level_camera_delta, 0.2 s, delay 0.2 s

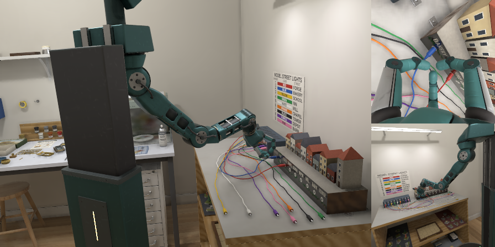R 366 509 1365, 63 78 0, 39 -31 -87, 15, tips 0 -16 137, 13 8 137, -14 8 137. Base. Camera 572, -2 24 97, 100 7 0

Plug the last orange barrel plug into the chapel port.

R488493405500541502501i500500500m500500500 B500500500
